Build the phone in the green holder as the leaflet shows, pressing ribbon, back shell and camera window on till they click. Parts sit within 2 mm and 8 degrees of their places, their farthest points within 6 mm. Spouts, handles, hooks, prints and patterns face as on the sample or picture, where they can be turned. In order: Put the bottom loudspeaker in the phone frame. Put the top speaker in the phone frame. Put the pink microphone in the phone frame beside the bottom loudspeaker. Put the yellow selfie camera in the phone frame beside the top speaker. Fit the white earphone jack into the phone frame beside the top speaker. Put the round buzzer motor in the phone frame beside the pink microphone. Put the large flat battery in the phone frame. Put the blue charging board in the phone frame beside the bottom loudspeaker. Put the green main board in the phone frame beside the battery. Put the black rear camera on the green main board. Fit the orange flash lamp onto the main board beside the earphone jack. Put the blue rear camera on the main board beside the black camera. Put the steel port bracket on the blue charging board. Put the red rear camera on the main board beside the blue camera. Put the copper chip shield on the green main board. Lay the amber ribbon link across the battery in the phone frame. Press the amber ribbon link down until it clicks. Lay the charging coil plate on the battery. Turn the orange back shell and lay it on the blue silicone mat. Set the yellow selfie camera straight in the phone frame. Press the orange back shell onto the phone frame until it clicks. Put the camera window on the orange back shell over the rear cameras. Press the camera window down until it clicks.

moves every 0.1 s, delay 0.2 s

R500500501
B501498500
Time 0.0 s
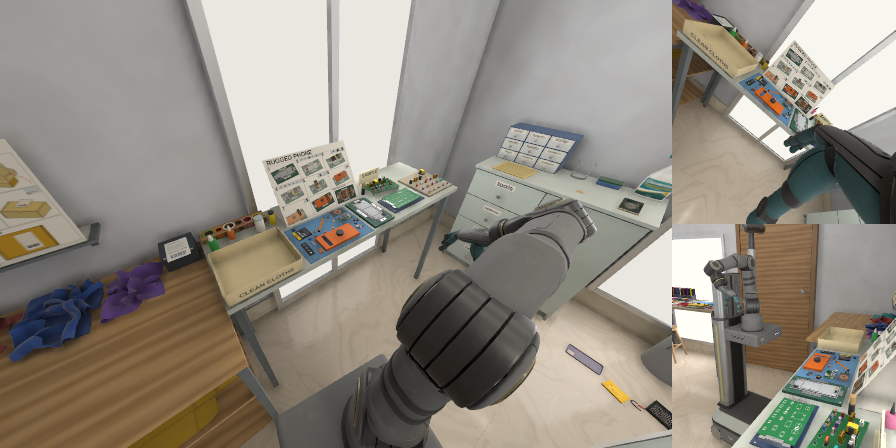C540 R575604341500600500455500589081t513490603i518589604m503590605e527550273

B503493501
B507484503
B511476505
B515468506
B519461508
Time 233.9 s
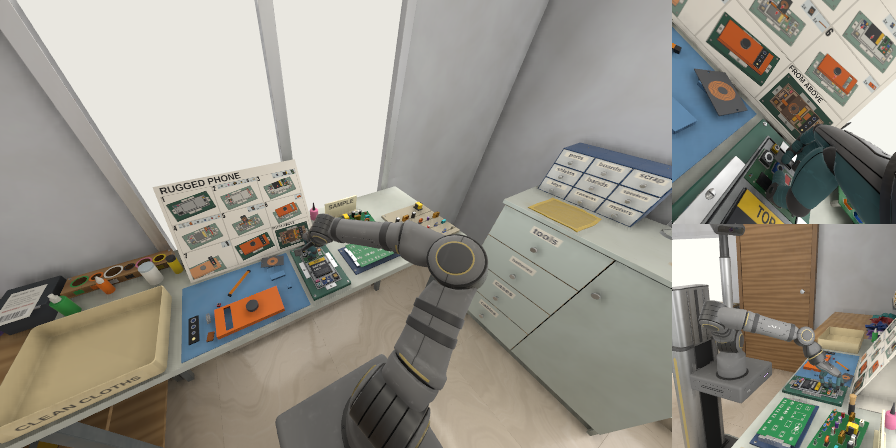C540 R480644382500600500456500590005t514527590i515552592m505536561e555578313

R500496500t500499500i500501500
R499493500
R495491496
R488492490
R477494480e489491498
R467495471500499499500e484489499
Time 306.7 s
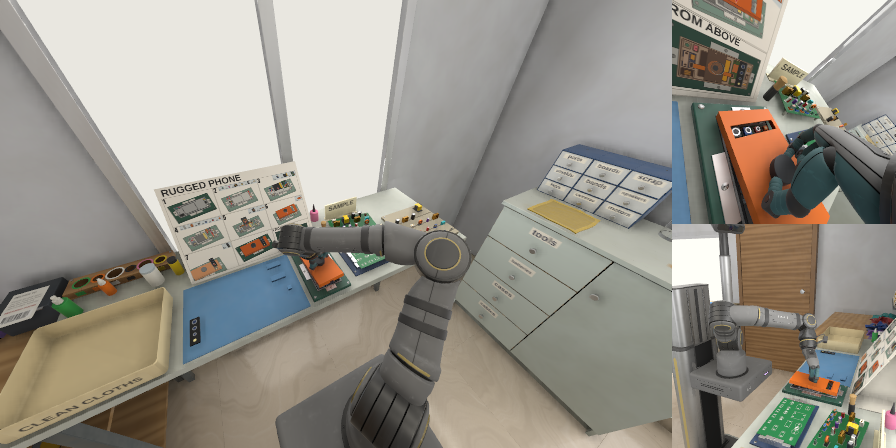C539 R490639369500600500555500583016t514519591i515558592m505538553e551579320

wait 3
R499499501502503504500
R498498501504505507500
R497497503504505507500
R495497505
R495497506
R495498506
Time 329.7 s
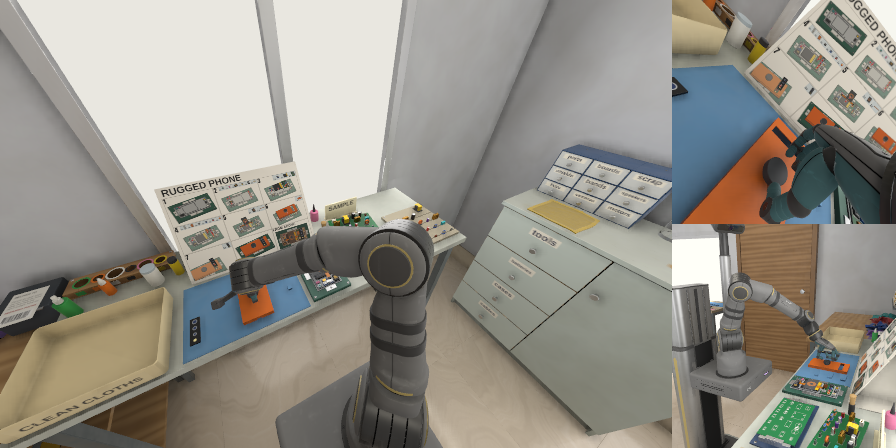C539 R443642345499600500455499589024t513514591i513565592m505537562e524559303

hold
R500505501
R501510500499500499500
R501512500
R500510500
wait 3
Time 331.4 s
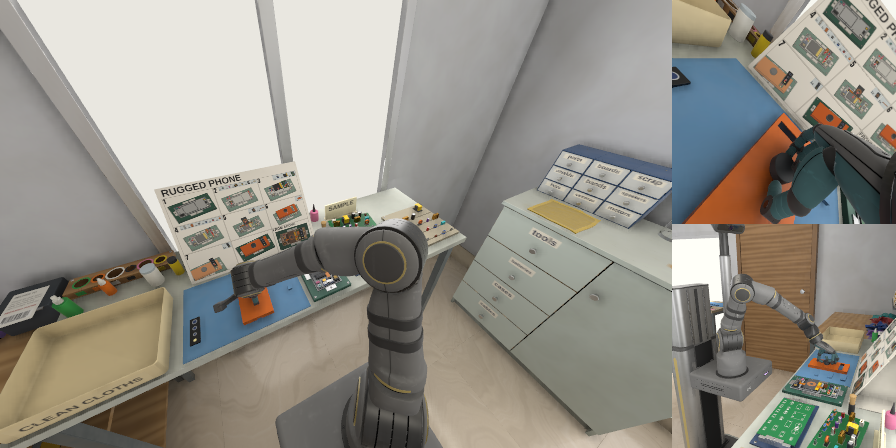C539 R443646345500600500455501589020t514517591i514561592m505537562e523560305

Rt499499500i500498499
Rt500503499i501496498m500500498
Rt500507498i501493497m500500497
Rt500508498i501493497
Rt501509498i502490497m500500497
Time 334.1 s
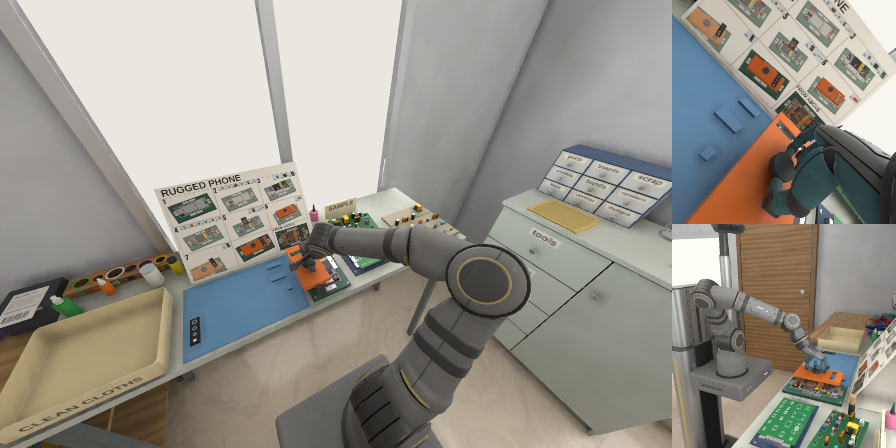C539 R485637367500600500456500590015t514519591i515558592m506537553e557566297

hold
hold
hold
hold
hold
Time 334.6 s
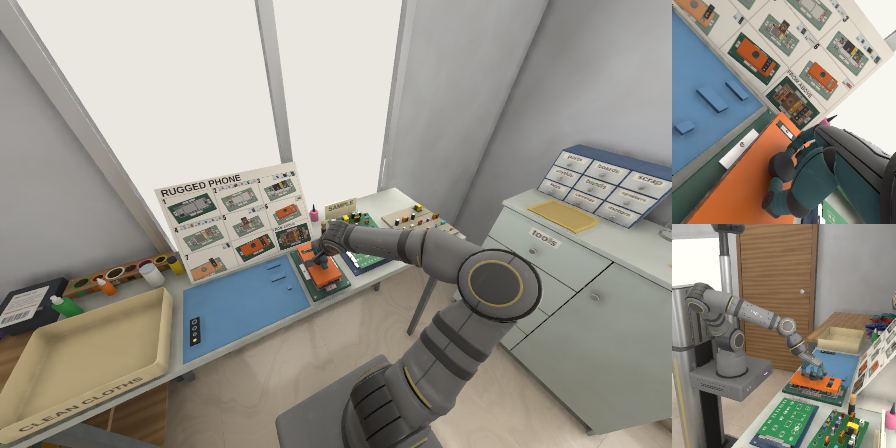C539 R490638370500600500456500590015t514519591i515558592m506537553e559567297

hold
hold
Rt502509497m500501500
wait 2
R500502501
R500506501
R500509501
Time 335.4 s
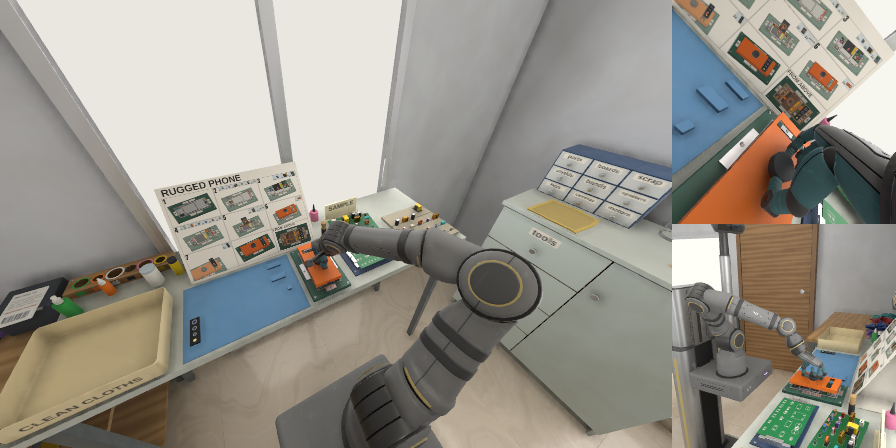C539 R490638370500600500456500590016t515519591i515558592m506538553e559567297

R500510500
R499508500
R499506500
hold
hold
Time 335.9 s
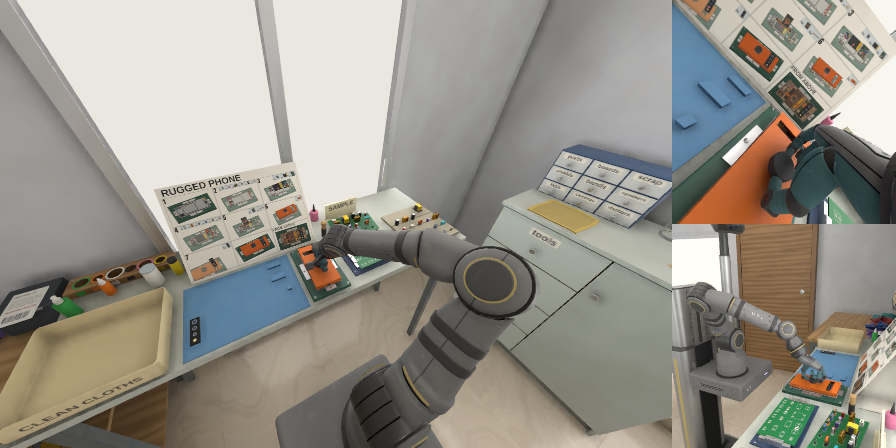C539 R490642370500600500456500590016t515519591i515558592m506538553e558566298

hold
R500502501
R500504501
R500506501
R500508500
R500509500
R500511500500500500500
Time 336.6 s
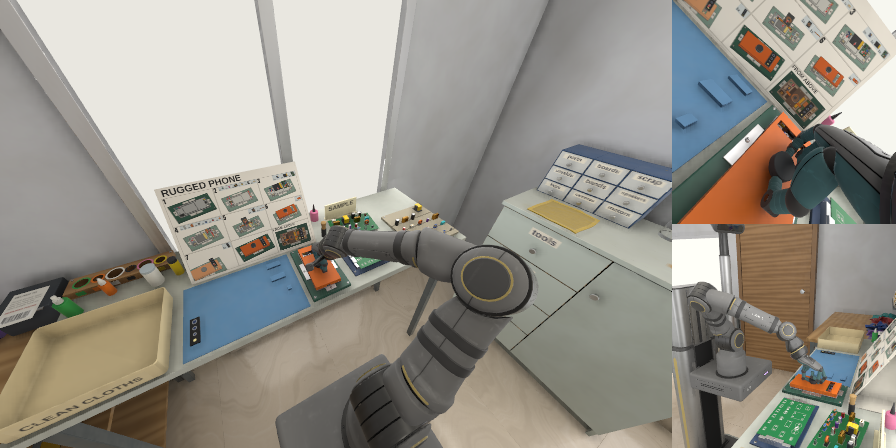C539 R490642370500600500456500590016t515520590i515558591m506538553e557566298

R500512501
R500513501t499508498
hold
hold
hold
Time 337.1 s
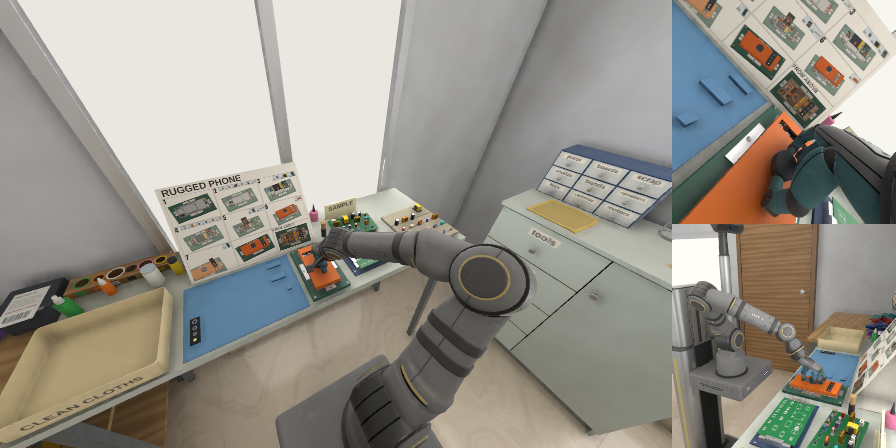C539 R490643371499600501456499590015t515520589i515558590m506538553e556566299

R500513501
R500515501
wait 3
R500509501
R500503501
R500498501
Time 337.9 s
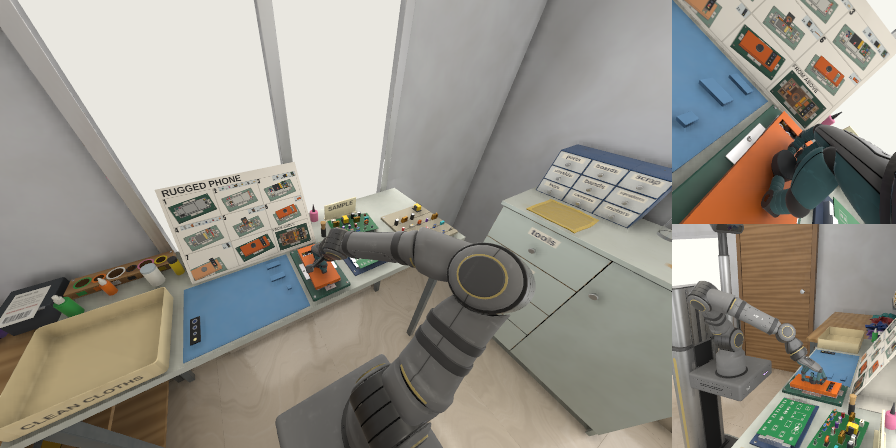C538 R489644371499600501456499590015t515520588i515558589m506538553e556566300

R500494501
R500492501
R500492501
hold
hold
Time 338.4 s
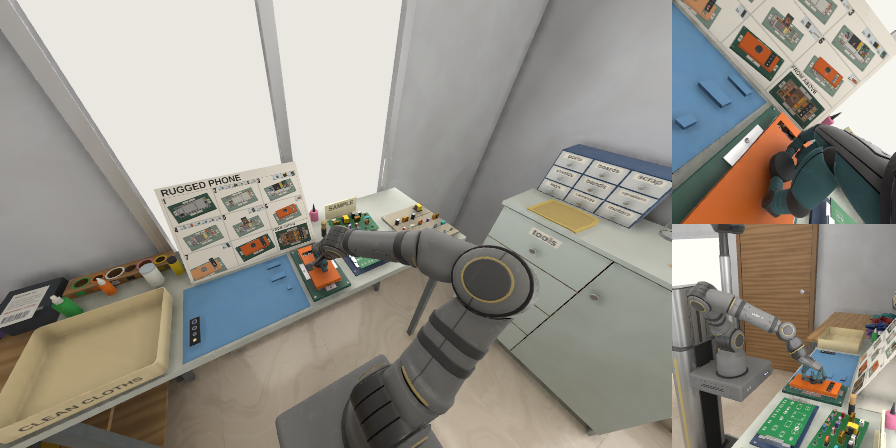C539 R490642370500600500456500590016t514520590i515558592m506538553e557566298

R500499500
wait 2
R500499500
R500497500
R500495501
R500494501e504502500
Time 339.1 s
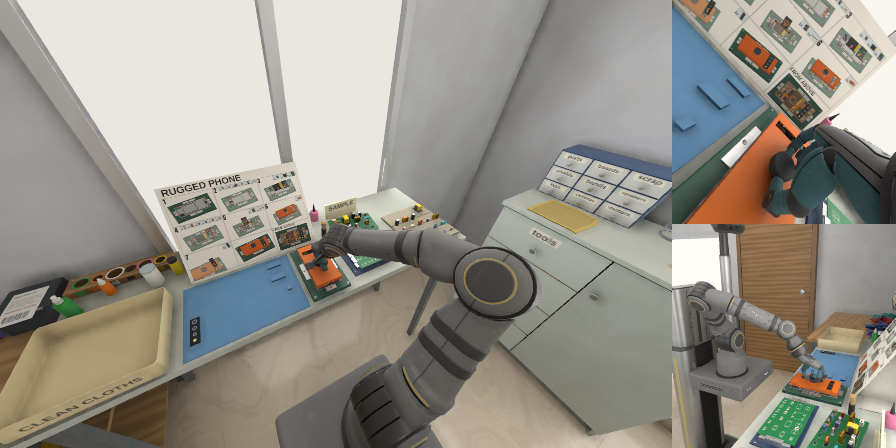C539 R490640370500600500456500590016t514520590i515558592m506538553e558566297

R500495501e504503500
R500495500e503502500
Re502501500
hold
hold
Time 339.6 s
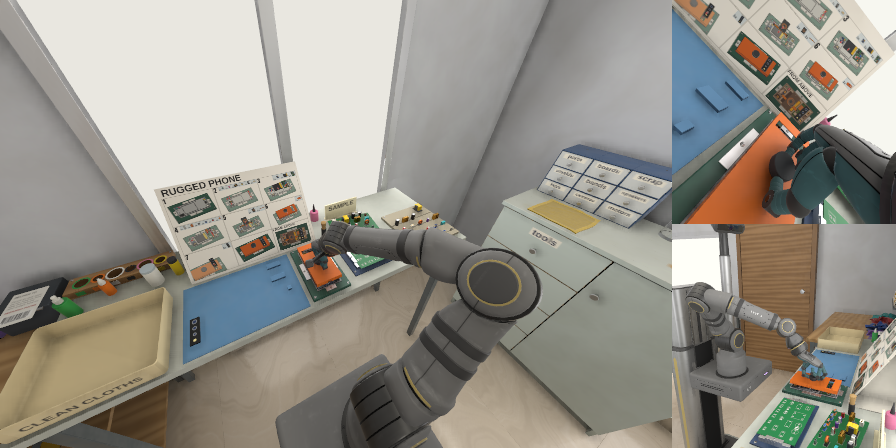C539 R490639370500600500456500590016t514520590i515558592m506538553e559567297

R500500501
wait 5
R500503500
R500507500
R500510500
R500511500
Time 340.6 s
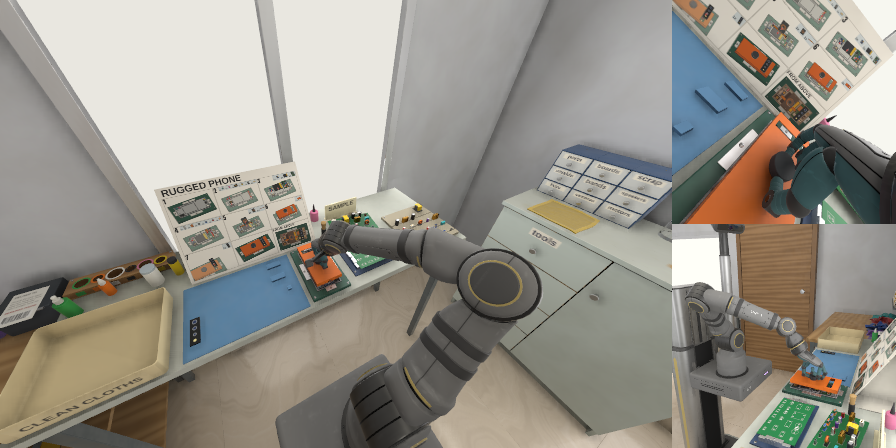C539 R490638370500600500456500590016t514520590i515558592m506538553e559567297

R500509500
R500507501
hold
Rt502508498i501489496
hold
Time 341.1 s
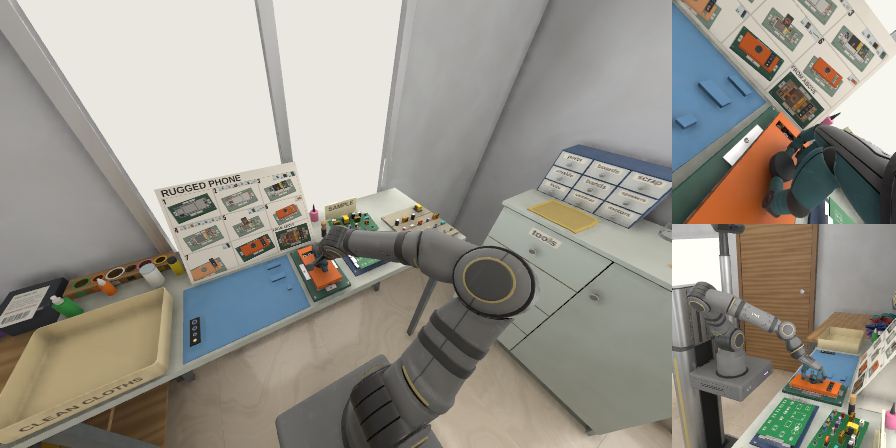C539 R490642370500600500456500590016t514520590i515558592m506538553e558566298

hold
R500500500
hold
R500502500
R500505500
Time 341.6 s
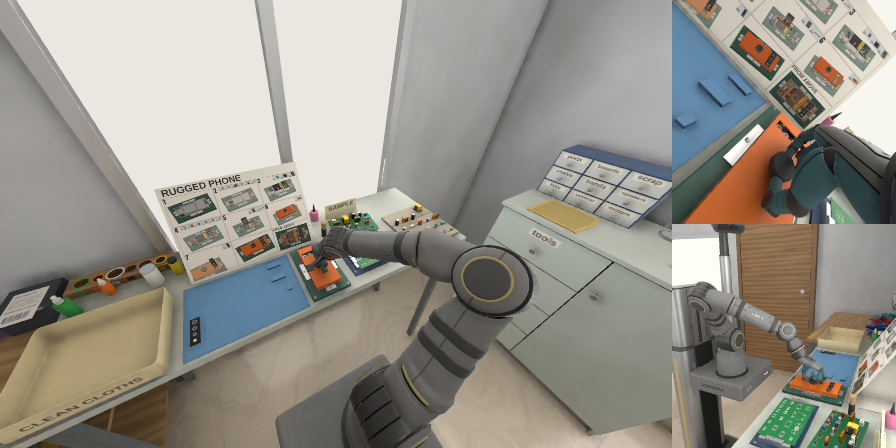C539 R490642370500600500456500590016t515520591i515558592m506538553e557566298

R500507500
R500509500
R500510500
R500512500
R500513500
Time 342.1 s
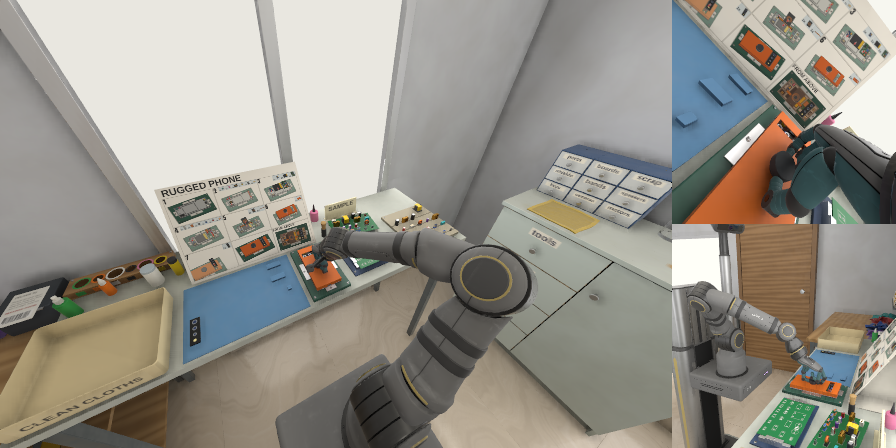C539 R490643370500600500456499590015t515520590i515558591m506538553e557566298

R500515500t500508499
hold
hold
hold
hold
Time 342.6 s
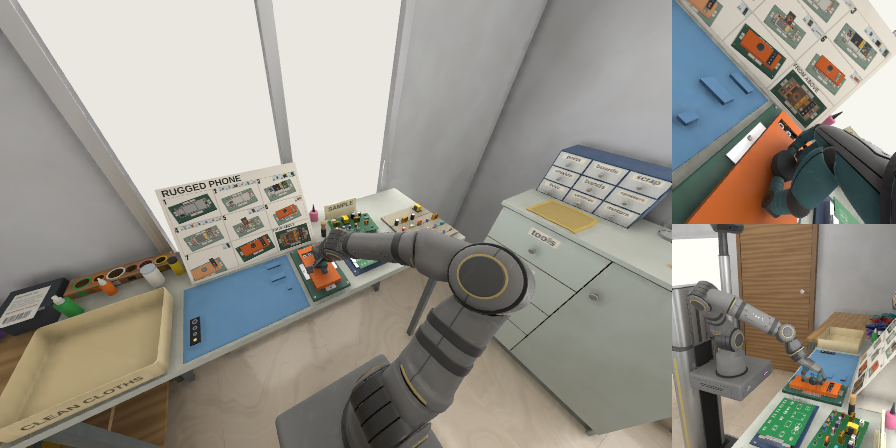C539 R490644371499600501456499590015t514520588i515558589m506538553e556566299

R500509501
R500504501
R500499501
R500496501
R500494501
R500495500
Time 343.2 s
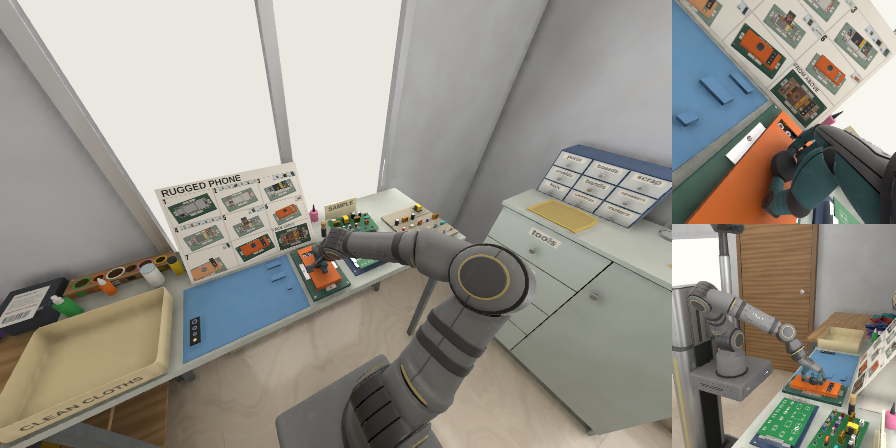C539 R490643370500600500456500590016t514520590i515558591m506538553e557566299

R500496500
hold
hold
hold
R500500500
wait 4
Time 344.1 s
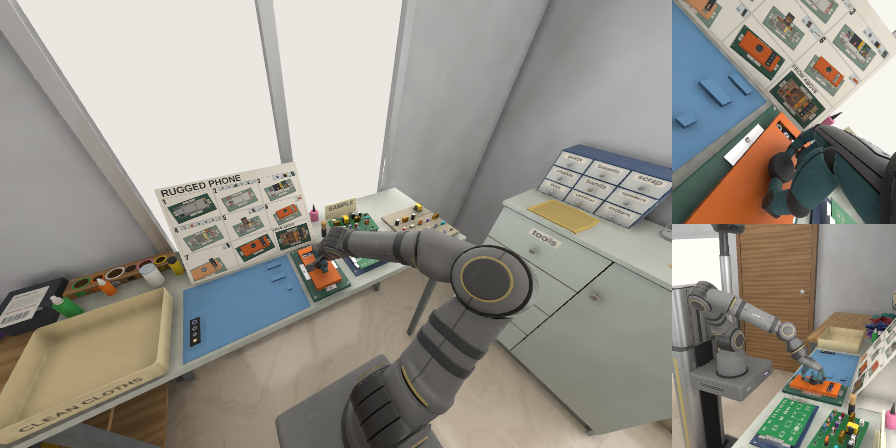C540 R484643374500600500456500590017t514519591i514559592m506538553e550566301

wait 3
Rt501506497i501493497
Rt500502499i500498499
Rt500499500i500501500
Rt500498500i500501500
Rt500497500i500501500
Rt500497500i500502500
Rt499496500i499505500m500499502
Rt499498499i499504499m500499505
hold
Ri500500499m500500505
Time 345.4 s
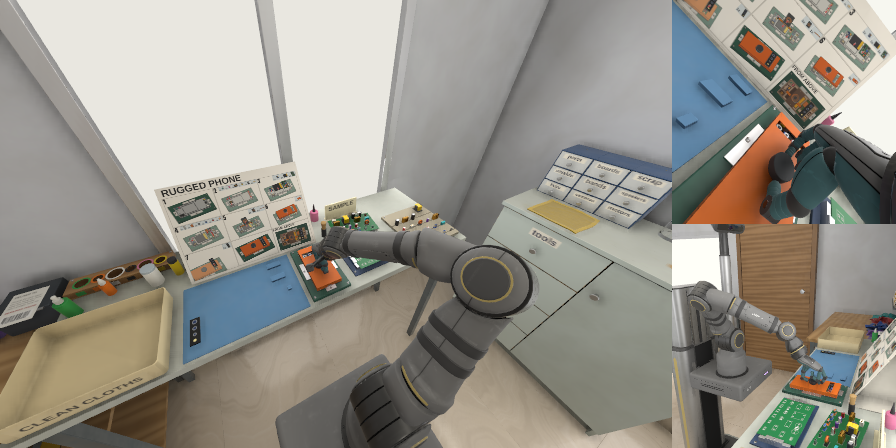C539 R490643370500600500456500590024t513514591i514564592m506537555e557566297

Rm500500505
hold
hold
R500495501
R499491500m500500501
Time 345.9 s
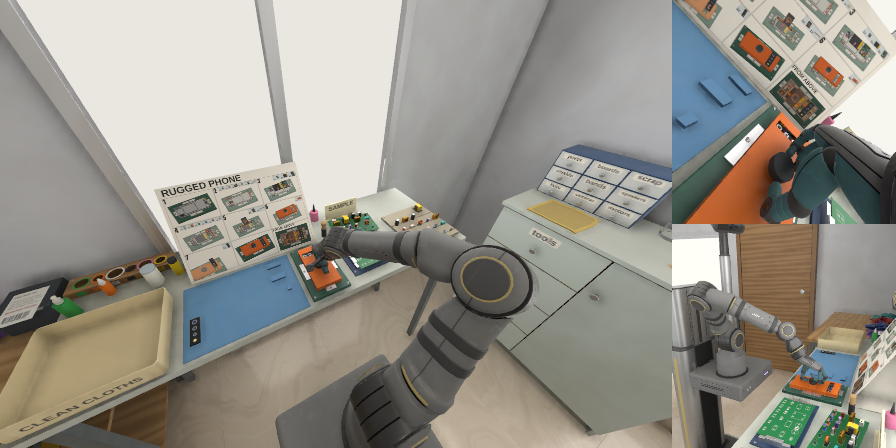C539 R490643370500600500456500590023t513514590i514564591m506537562e557566298

R495488497500503500500
R488488493500507500500
R475490485500513500500
R464492477500519500500
R455494471500524500500
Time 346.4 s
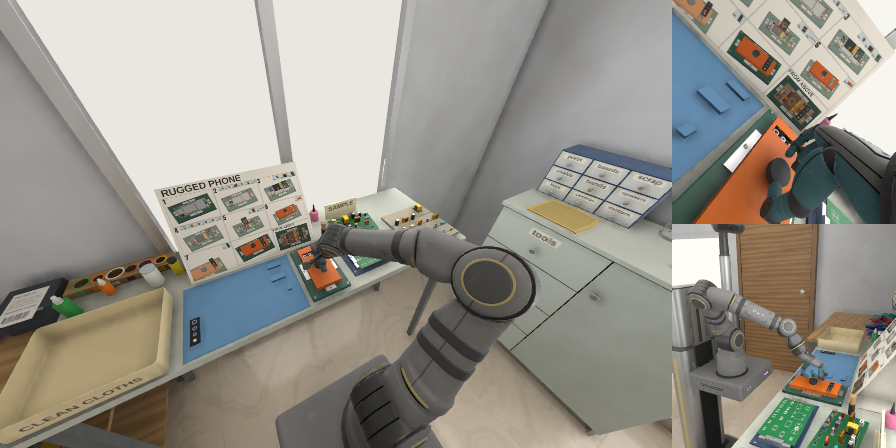C539 R487639368500600500461500592023t513514590i514564591m505537562e554563295

R452496469500526500500
R455498472500524500500
R461498475500521500500e444489482
R465498478500519500500e458495491
R463497477500520501500e473502511
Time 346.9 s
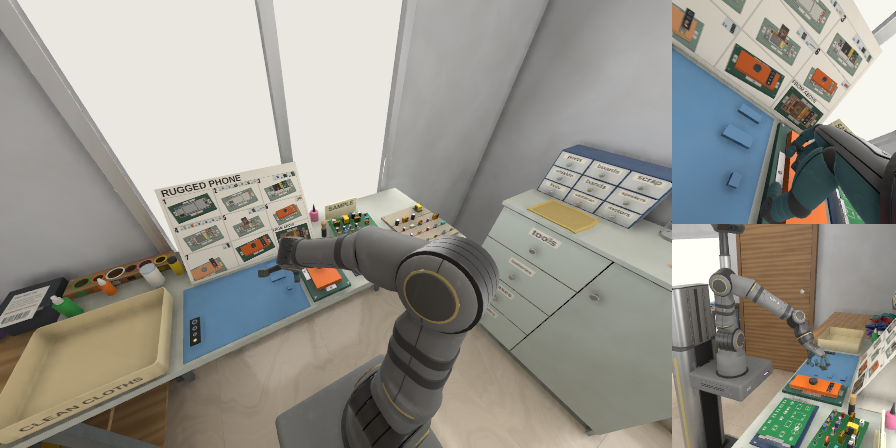C539 R472637358500600500489500599023t513514590i514564591m505537562e534555289

R459498474500522501500e479509531
R454500471500524500500
R451502469500525499500
R450503468500526499500
R450503467500526499500
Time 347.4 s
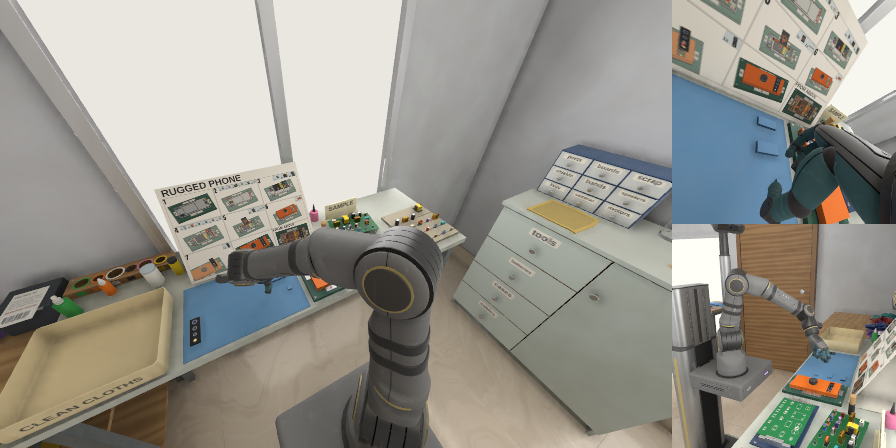C539 R457636348499600500518500598023t513514590i514564591m505537562e522555294

R450503467500527500500
R450504467500526500500e441535520
R450505467500526500500e439538512
R451506467500526499500e438541503
R451508467500527499500e437541489
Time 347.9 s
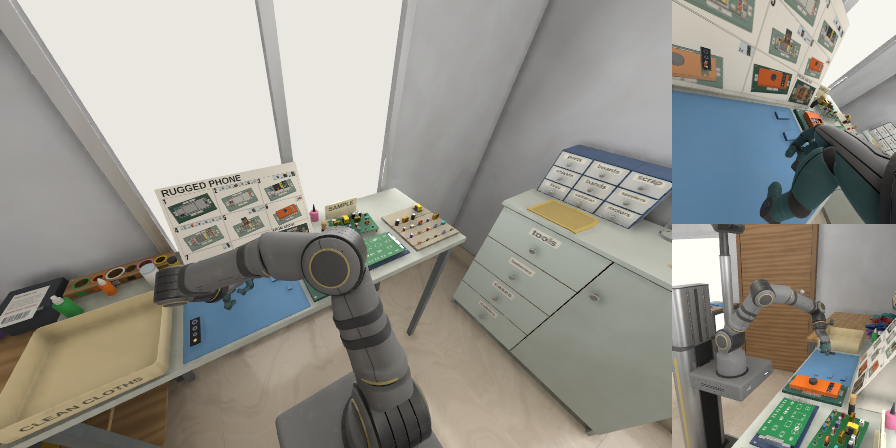C539 R435638335500600499555501584023t513514590i514564591m505537562e499569309

R452510467501527500500e437542477
R455512470501527500500e441544468
R460514473501526500500e446547463
R471513480500523500500e458543467
R481512487500520501500e470536474
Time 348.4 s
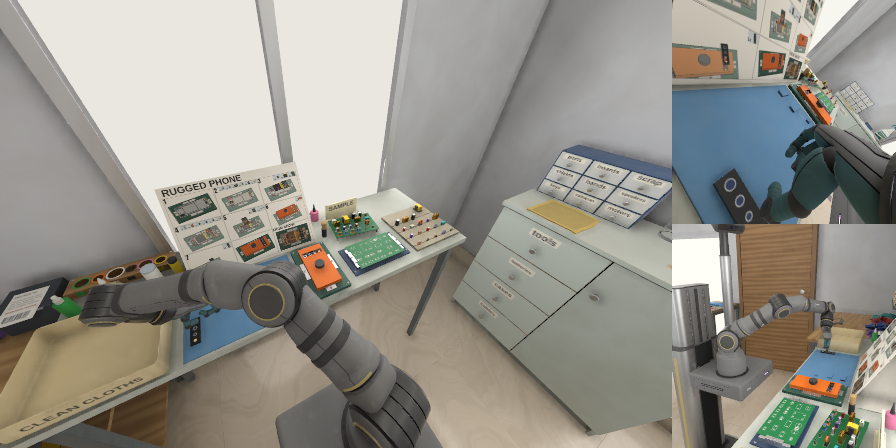C539 R419641323501600500579500561023t513514590i514564591m505537562e479582305

R491507493501513501500e484523484
hold
R499501500500503501500
hold
hold
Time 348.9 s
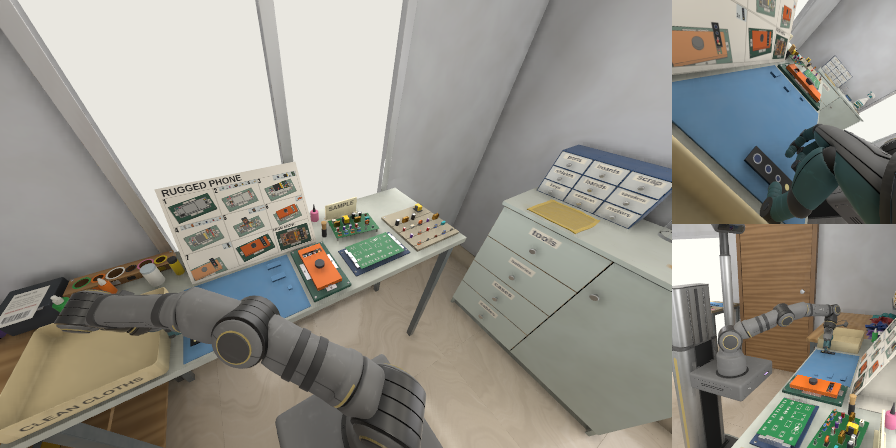C539 R412645319501600500590499543023t513514590i514564591m505537562e467595295

R501499501500500500500
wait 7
R501499501
hold
hold
R502501500t501504500i500496500
R502503500t500501500i500498500
R502504500t500504499i500495499m500500498
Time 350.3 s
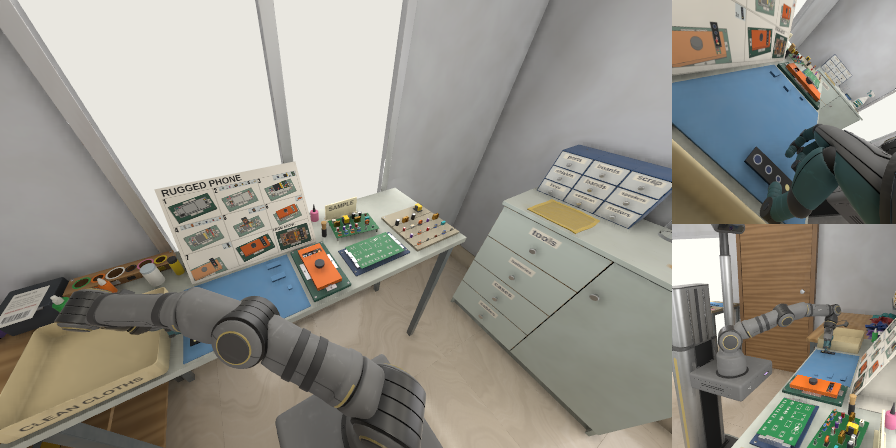C539 R412645319500600500591500542023t513515590i514563591m505537562e467596295

R501504500t500503500i500498500m499500500e500498497
R501505500t500501500i500497500
R501506500i500500501m500500501
R501507501t500501500i500498500
R500506501t501501500i500501500
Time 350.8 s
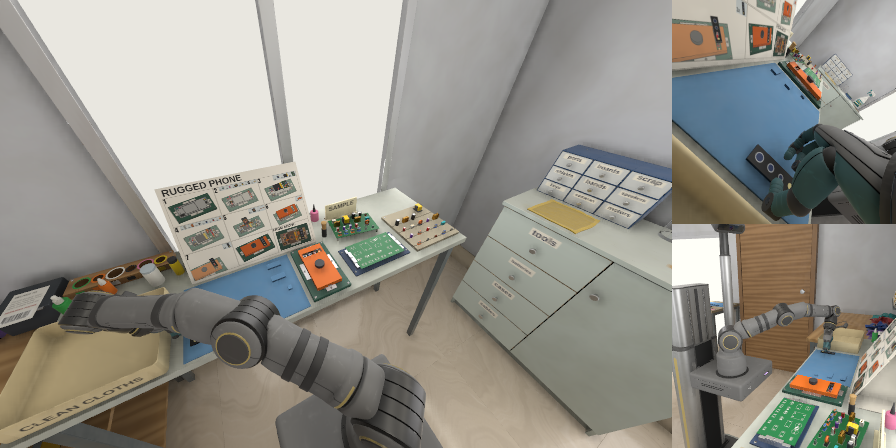C539 R413647319500600500591500542017t513518590i514559591m505537562e467595295

R500504501
hold
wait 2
Rt500505500i500495500
hold
hold
